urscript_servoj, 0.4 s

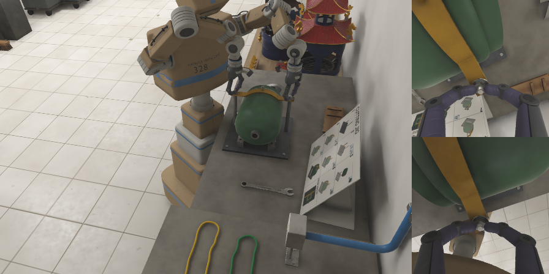R joints 142 -9 -111 105 -47 40 -73, 280 -8 204, 0 0 -100, 24 -97 0, 11, tips 0 -15 130, 0 13 131. L joints 127 -4 -134 63 -64 51 76, 484 139 204, 0 0 -100, -20 98 0, 11, tips 0 14 130, 0 -14 131. Torso joints 457. Base. Camera 1236 -892 1066, -61 45 -65, 63 78 -6
servoj([2.4788, -0.1535, -1.9376, 1.8366, -0.8163, 0.6998, -1.2793]) # right
rq_move(232) # right
set_thumb([0.000, -0.015, 0.130]) # right
set_index([0.000, 0.013, 0.131]) # right
servoj([2.2081, -0.0675, -2.3407, 1.0939, -1.1161, 0.8909, 1.3330]) # left
rq_move(232) # left
set_thumb([0.000, 0.014, 0.130]) # left
set_index([0.000, -0.014, 0.131]) # left
set_torso([0.457])
set_base([0.000, 0.000, 0.0000])

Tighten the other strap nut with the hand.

servoj([2.3835, -0.1359, -1.8316, 1.8114, -0.9967, 0.6583, -0.4493]) # right
rq_move(255) # right
set_thumb([0.000, 0.002, 0.118]) # right
set_index([0.000, -0.013, 0.111]) # right
servoj([2.2147, -0.0730, -2.3656, 1.0974, -1.0845, 0.9097, 0.4993]) # left
rq_move(255) # left
set_thumb([0.000, -0.003, 0.118]) # left
set_index([0.000, 0.012, 0.112]) # left
set_torso([0.458])
